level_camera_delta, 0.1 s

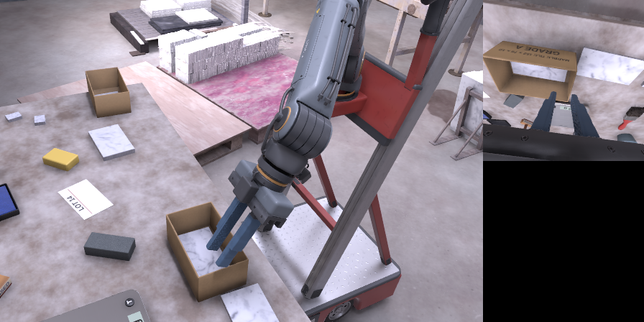R -4 624 542, -47 85 -24, 46 0 -89, 32. Camera 729, 4 60 80, 100 -6 0

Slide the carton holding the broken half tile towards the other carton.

R477481539500501500500
